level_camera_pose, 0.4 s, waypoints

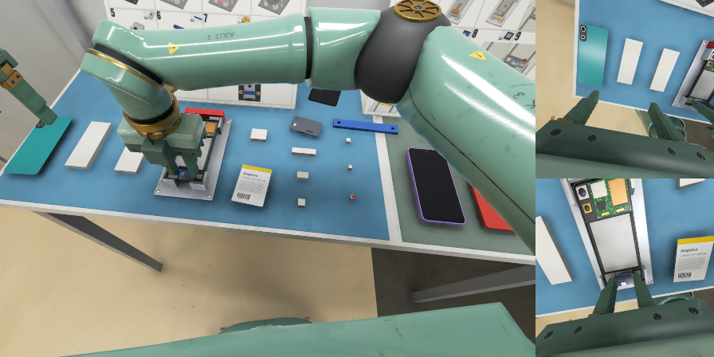R -155 386 249, -1 100 0, 100 1 -9, 29. L -391 286 288, 0 100 0, 99 0 -11, 86. Base. Camera 1259, 0 86 51, 100 0 0
R461597312499600500600501491029 L402571322500600500599500489086 B500500500

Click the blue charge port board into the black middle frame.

R461600313500600500599500489026
